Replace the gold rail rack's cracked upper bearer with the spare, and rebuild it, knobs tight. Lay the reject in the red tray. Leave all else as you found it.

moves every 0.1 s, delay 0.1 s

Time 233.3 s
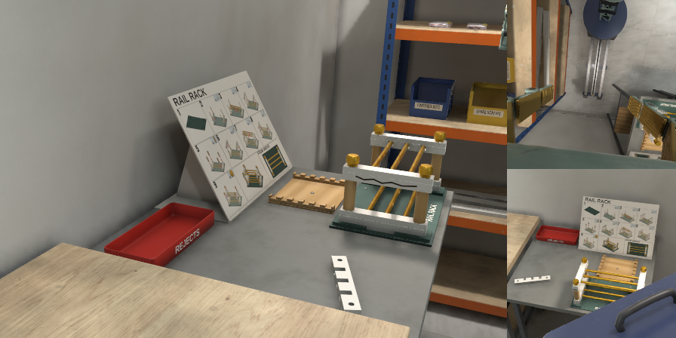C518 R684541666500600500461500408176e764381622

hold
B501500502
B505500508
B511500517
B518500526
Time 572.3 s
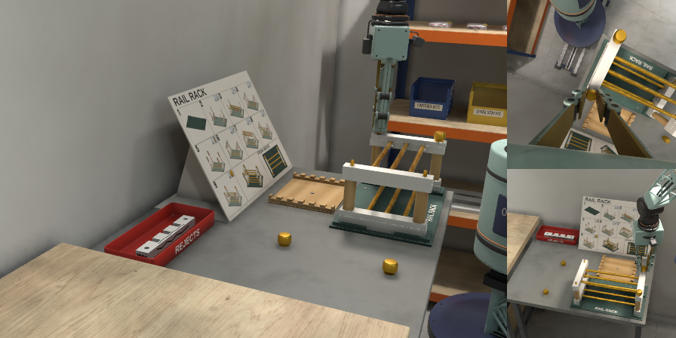C518 R584583603500600500475500403026e660410620

R500501500500543501500
R500501500500543501500
R499500500500542500500
R499501500500542500500
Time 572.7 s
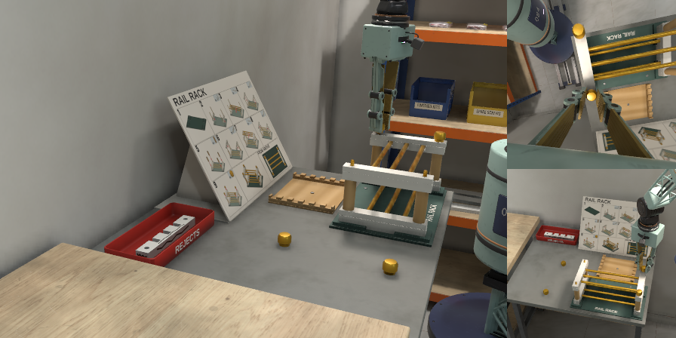C518 R584583603500600500423500436026e660410620

R500501501500542501500
R500501500500542501500
R500500500500542500500
R499501500500542500500
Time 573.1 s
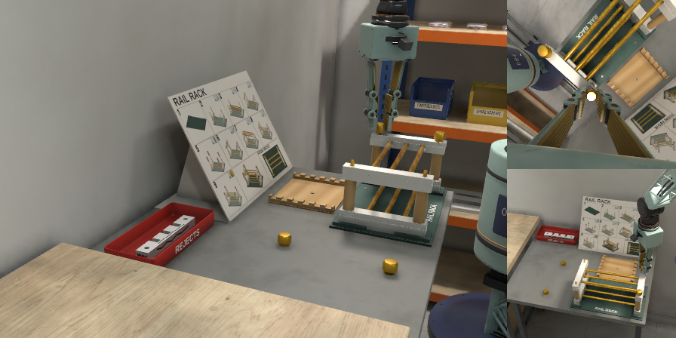C518 R584583603500600500400500493026e660410620

R500501500500542500500
R500501500500542500500
R500501500500542500500
R500501501500538501510
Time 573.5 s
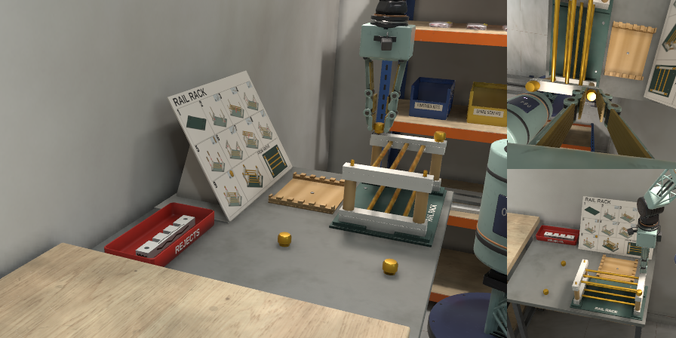C518 R584583603500600500411500545026e660410620

R500501500500523500500
R500501500501509500500
hold
hold
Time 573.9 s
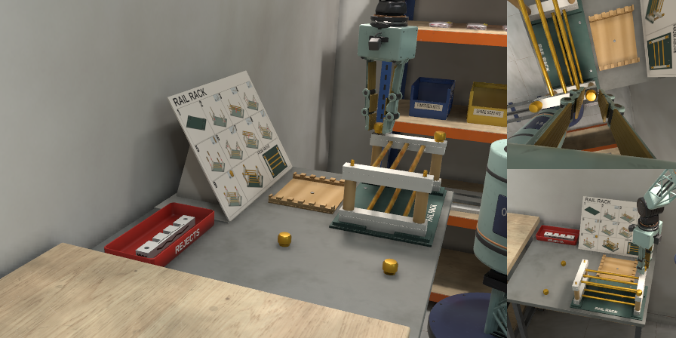C518 R584583603500600500428500569036e660410620

hold
hold
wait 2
R500500500500483500500
R500499500500465500500
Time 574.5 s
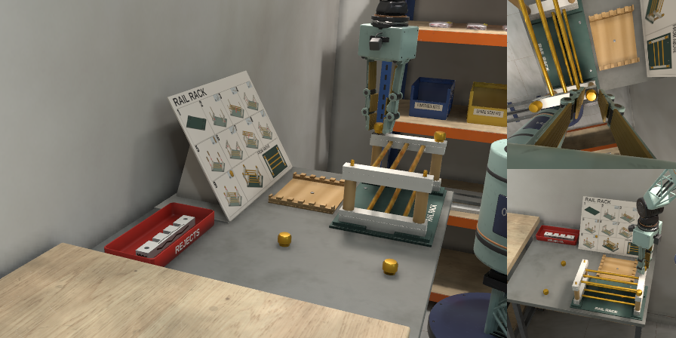C518 R584583603500600501422500562036e660410620

R500499500500457500500
R500500500500458500500
R500501500500458500500
R500500500500458500500
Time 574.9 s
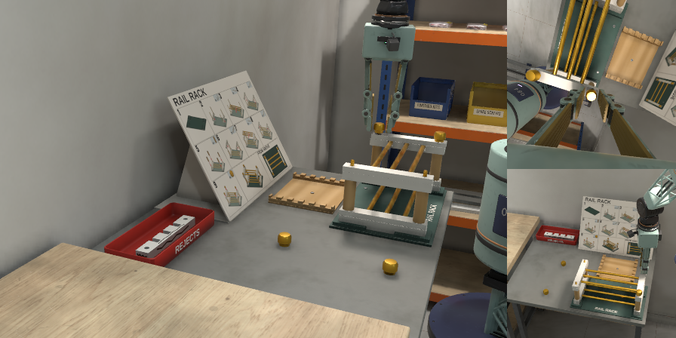C518 R584583603500600501400500505036e660410620

R500499500500458500500
R500500500500458499500
R500500500500458499500
R500500500500458500500
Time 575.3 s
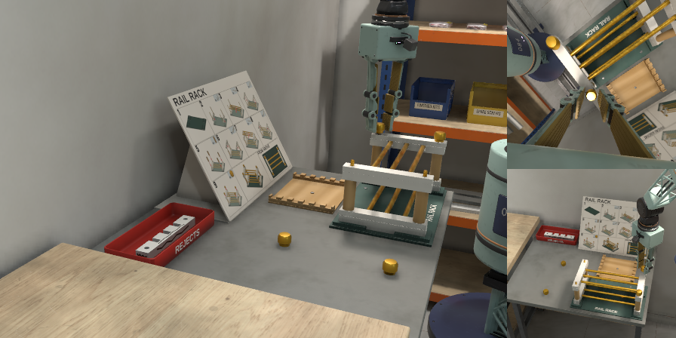C518 R584583603500600500412500453036e661410620

R500500501500458500500
R500500500500458500500
R500500500500458500500
R501499500500458500500
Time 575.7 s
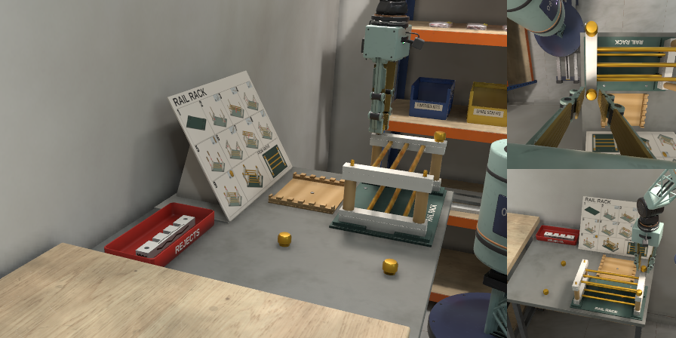C518 R584583603500600500463500407036e661410620

R500500500500458500500
R500500500500458500500
R500500500500458500500
R500500500500458500500
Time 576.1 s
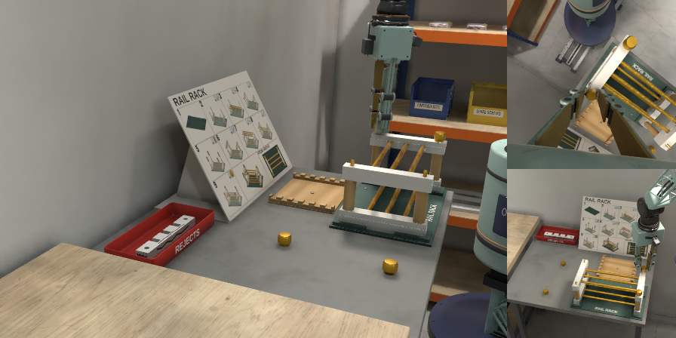C518 R584583603500600500524500403036e661410620

R500500500500458500500
R500500500500458500500
R500500500500458500500
R500500500501458500500
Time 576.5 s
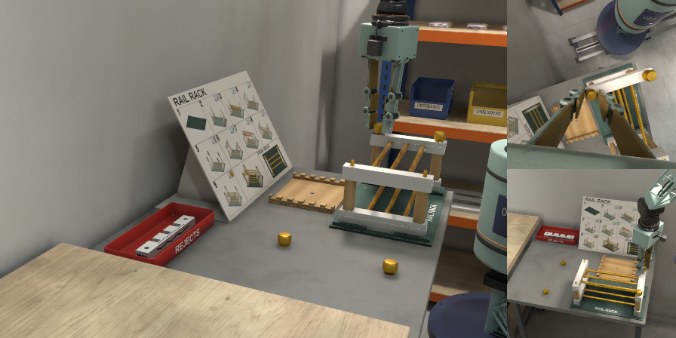C518 R584583603500600500576500435036e661410620

R500500500501458500500
R500500500500458500500
R500500500500458500500
R500500500500458500500
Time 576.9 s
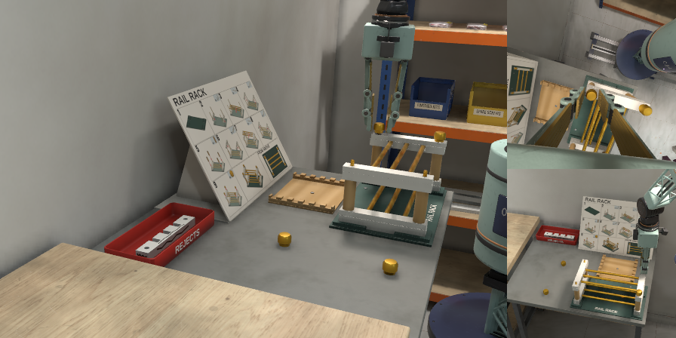C518 R584583603500600500600500491036e661410620

R500500500500458500500
R500500501500458500500
R500500500500458500500
R500500500500458500500
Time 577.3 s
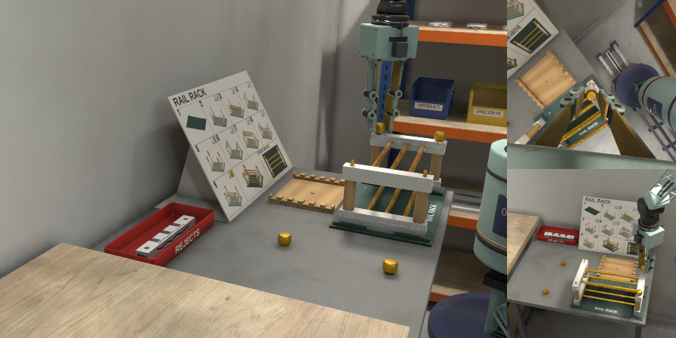C518 R584583603500600500586500551036e661410620

R500500500500459500500
R500500500500459500500
R500499500500458500500
R500500500500462500479
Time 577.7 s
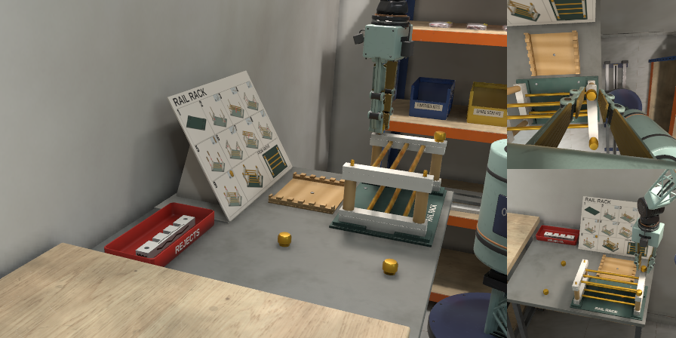C518 R584583603500600500548500588036e661410620

R500500500500478500500
R500500500500492500500
hold
hold
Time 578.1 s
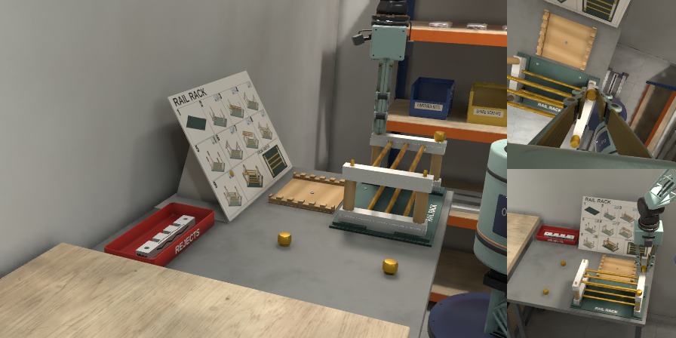C518 R584583603500600500521500598026e661410620

hold
hold
R500500500500517500500
R500500500500535500500
R500500500500542500500
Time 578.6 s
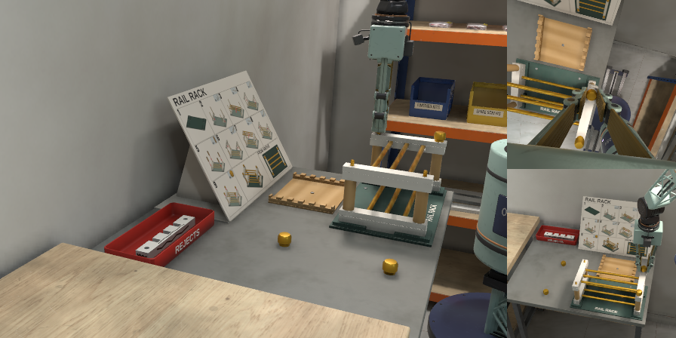C518 R584583603500600500537500593026e661410620

R500500500500542500500
R500500500500542500500
R500500500500542500500
R500500500500542500500
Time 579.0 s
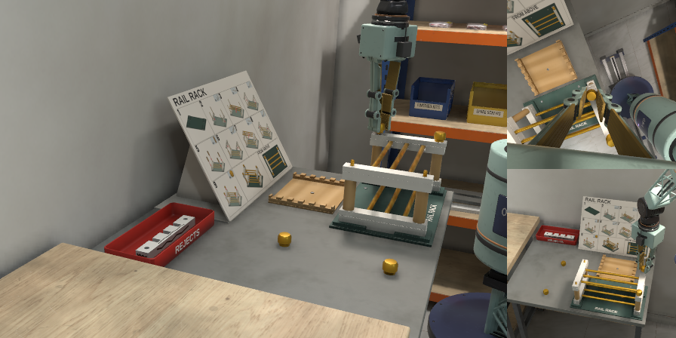C518 R584583603500600500588500547026e661410620

R500500500500542500500
R500500500500543500500
R500500500500543500500
R500500500500542500500
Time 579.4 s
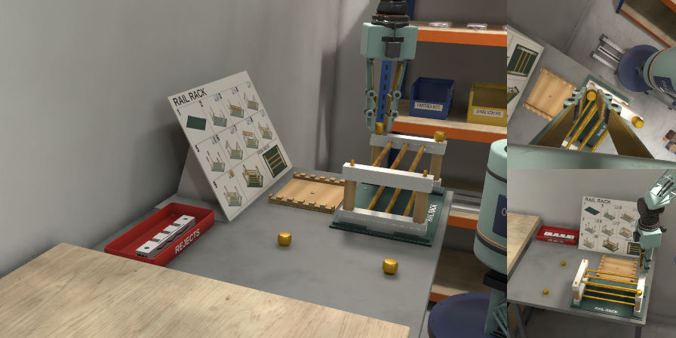C518 R584583603500600500599500487026e661410620

R500500500500542500500
R499500500500542500500
R499500500500542500500
R500500500500542500500
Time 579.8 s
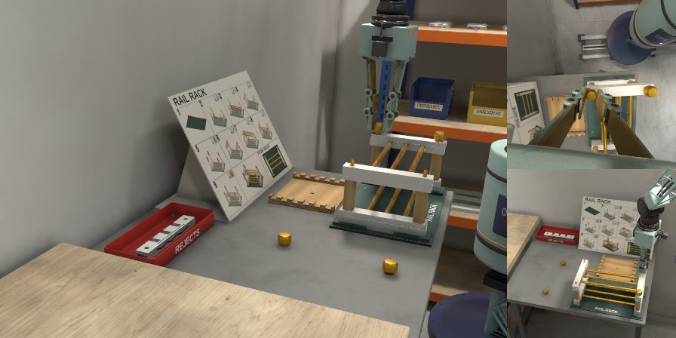C518 R584583603500600500573500432026e660410620

R500500500500542500500
R500500500500542500500
R499500500500542500500
R500500500500542500500
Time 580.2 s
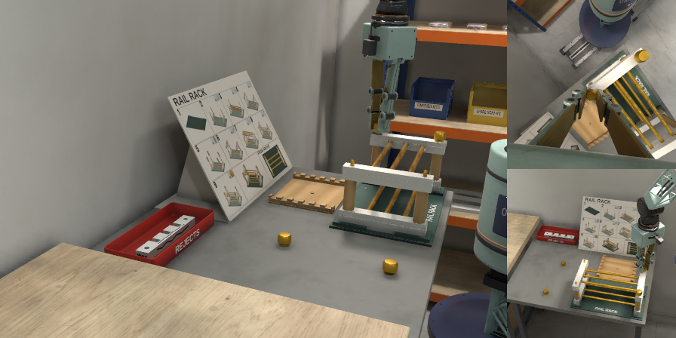C518 R584583603500600500520500402026e660410620

R499500500500542500500
R500500500500542500500
R500500500500542500500
R500500500500542500500
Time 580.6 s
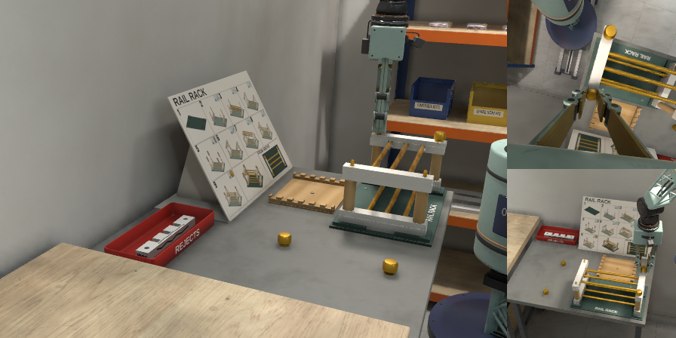C518 R584583603500600500460500409026e660410620

R499500500500543500500
R499500500500542500500
R500500500500542500500
R500500500500542501500
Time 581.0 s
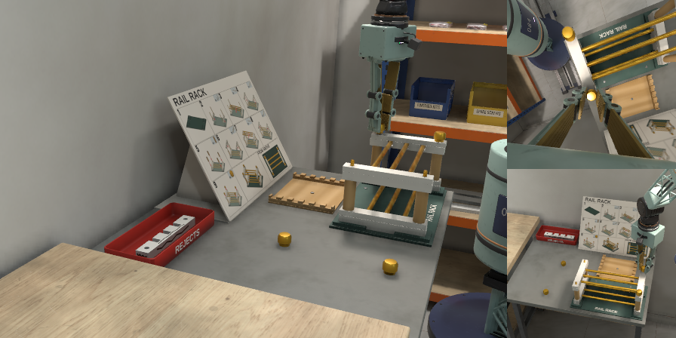C518 R584583603500600500414500449026e660410620

R500500500500542501500
R500500500500542500500
R500500500500542500500
R500500500500542500500
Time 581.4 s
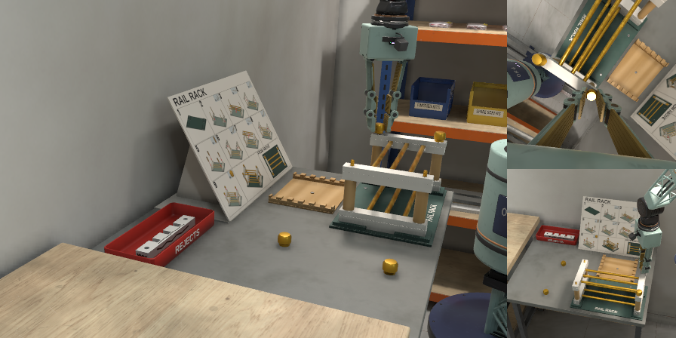C518 R584583603500600500400500501026e660410620

R500500500500542500500
R500500500500542500500
R500500500500538500510
R500500500500523500500
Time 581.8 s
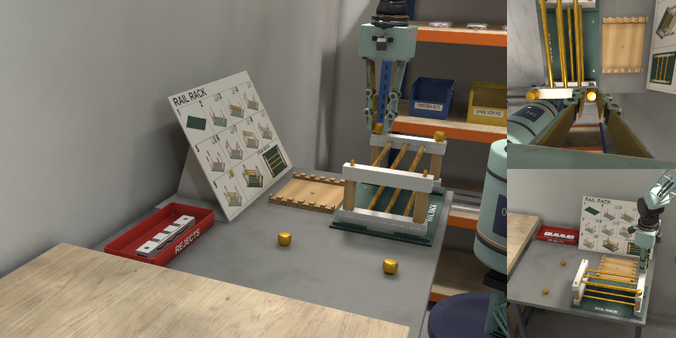C518 R584583603500600500423500563026e660410620

hold
hold
hold
R500500500500500500500
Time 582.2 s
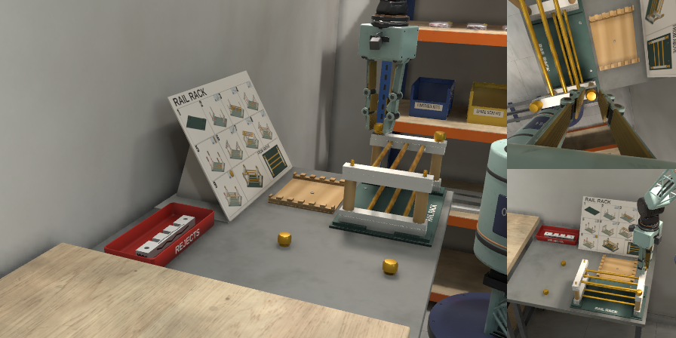C518 R584583603500600500427500569036e660410620

hold
hold
R500500500500483500500
R500500500500465500500
R500500500500457500500
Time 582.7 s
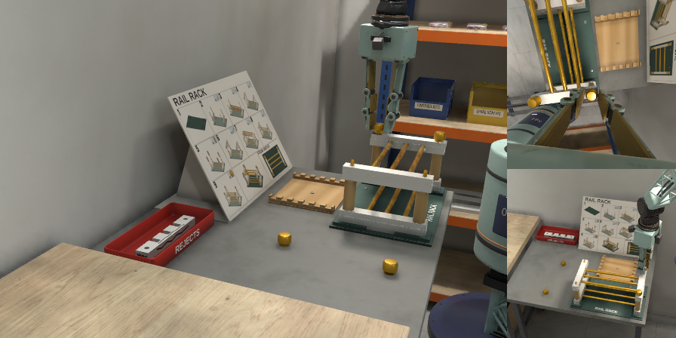C518 R584583603500600500413500549036e660410620

R500500500500458500500
R500500500500458500500
R500500500500458500500
R500500500500458500500
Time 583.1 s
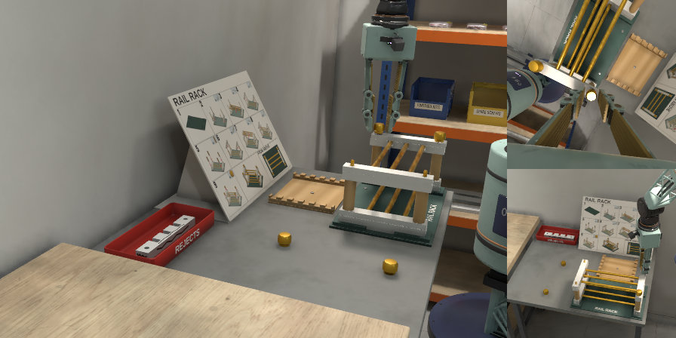C518 R584583603500600500401500489036e660410620

R500500500500458500500
R500500500500458500500
R500500500500458500500
R500500500500458500500
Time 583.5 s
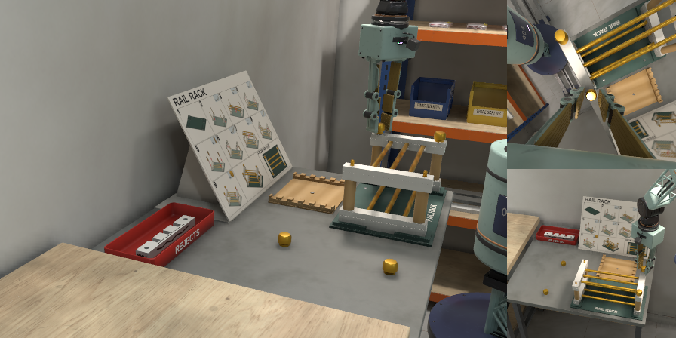C518 R584583603500600500425500434036e660410620

R500500500500458500500
R500500500500458500500
R500500500500458500500
R500500500500458500500
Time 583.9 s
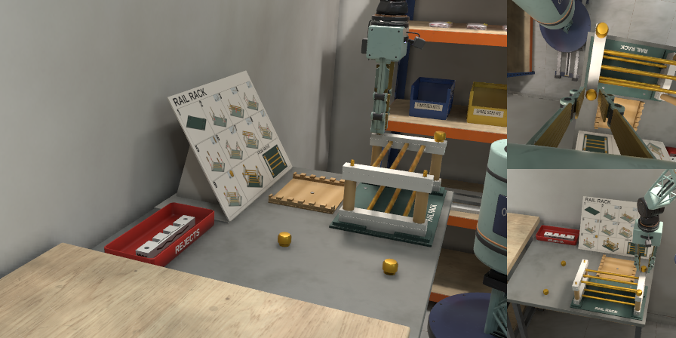C518 R584583603500600500478500403036e660410620

R500500500500458500500
R500500500500458500500
R500500500500458500500
R500500500500458500500
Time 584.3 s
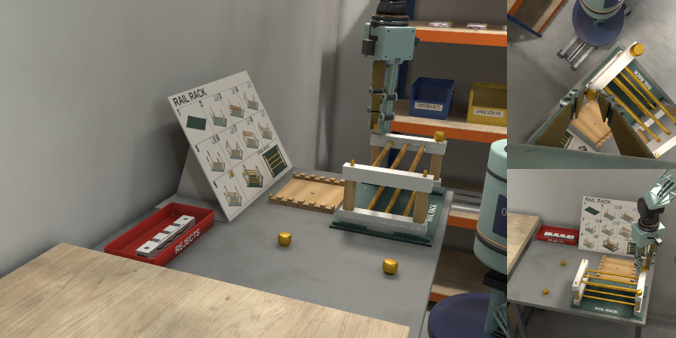C518 R584583603500600500538500408036e660410620

R500500500500458500500
R500500500500458500500
R500500500500458500500
R500500500500458500500
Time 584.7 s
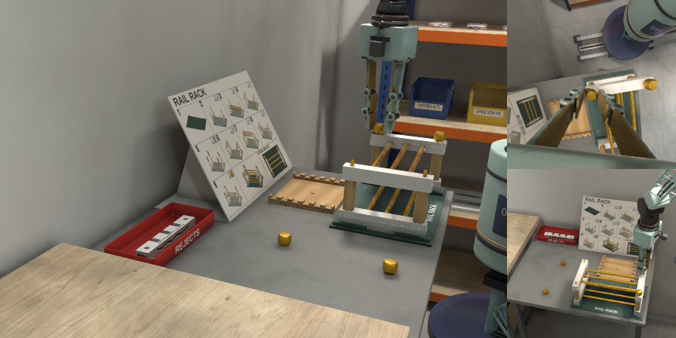C518 R584583603500600500585500447036e660410620

R500500500500458500500
R500500500500458500500
R500500500500458500500
R500500500500458500500
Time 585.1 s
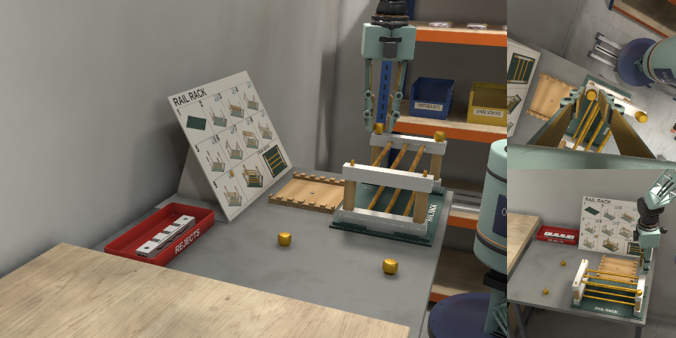C518 R584583603500600500600500506036e660410620

R500500500500458500500
R500500500500458500500
R500500500500458500500
R500500500500458500500
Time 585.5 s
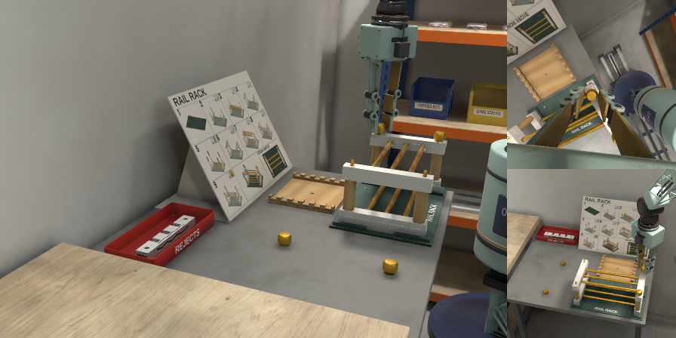C518 R584583603500600500582500557036e660410620

R500500500500458500500
R500500500500458500500
R500500501500463500479
R500500501500478500500
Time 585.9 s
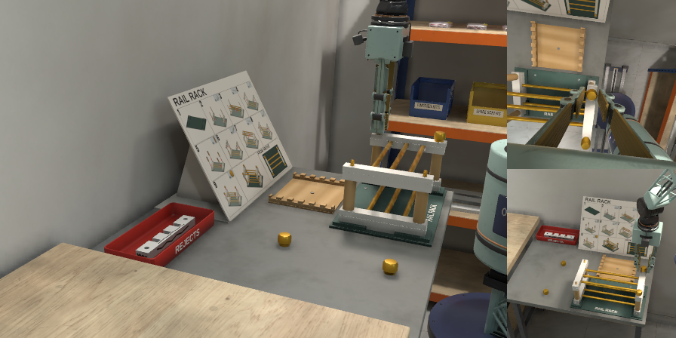C518 R584583603500600500529500596036e660410620

R500500500500492500500
hold
R500500500500500500500
hold
